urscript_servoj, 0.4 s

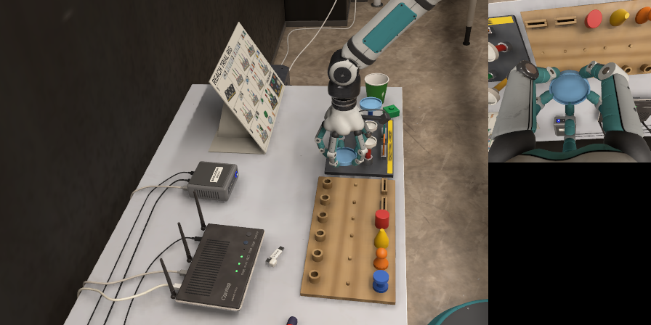R joints 2 25 114 1 41 -34, 542 -15 189, 0 1 -100, 85 52 1, 62, tips 0 -38 146, 37 -12 146, 23 32 146, -23 32 146, -37 -12 146. Torso joints 822. Base. Camera 464 1168 1087, 22 -76 -61, -97 -20 -10
servoj([0.0386, 0.4304, 1.9859, 0.0134, 0.7216, -0.6006])
rq_move(155)
set_thumb([0.000, -0.038, 0.146])
set_index([0.037, -0.012, 0.146])
set_middle([0.023, 0.032, 0.146])
set_ring([-0.023, 0.032, 0.146])
set_little([-0.037, -0.012, 0.146])
set_torso([0.822])
set_base([0.000, 0.000, 0.0000])

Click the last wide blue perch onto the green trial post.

servoj([0.2194, 0.4092, 1.9089, 0.0022, 0.8186, -0.8152])
rq_move(179)
set_thumb([0.000, -0.016, 0.136])
set_index([0.002, 0.000, 0.128])
set_middle([0.003, 0.003, 0.129])
set_ring([-0.003, 0.004, 0.129])
set_little([-0.004, -0.002, 0.130])
set_base([0.000, 0.000, 0.0003])
